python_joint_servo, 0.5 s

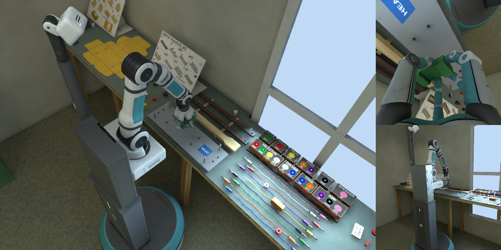R joints -2 6 142 7 26 -95, 409 24 138, 10 6 -99, -1 100 6, 41, tips 0 -28 147, 33 -11 146, 17 23 146, -17 23 146, -64 -21 147. Torso joints 754. Base. Camera -330 -732 1446, 44 44 -78, 73 -68 3
arm.servo_j([-0.028, 0.099, 2.480, 0.128, 0.460, -1.657])
arm.gripper.move(0.041)
arm.move_thumb(0.000, -0.028, 0.147)
arm.move_index(0.033, -0.011, 0.146)
arm.move_middle(0.017, 0.023, 0.146)
arm.move_ring(-0.017, 0.023, 0.146)
arm.move_little(-0.064, -0.021, 0.147)
torso.move(0.754)
base.move(0.000, 0.000, 0.000)

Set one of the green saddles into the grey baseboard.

arm.servo_j([-0.029, 0.098, 2.480, 0.127, 0.460, -1.655])
arm.gripper.move(0.026)
arm.move_thumb(0.000, -0.019, 0.143)
arm.move_index(0.020, -0.010, 0.142)
arm.move_middle(0.017, 0.015, 0.143)
arm.move_ring(-0.018, 0.016, 0.144)
arm.move_little(-0.050, -0.018, 0.147)
base.move(0.002, -0.057, 0.000)
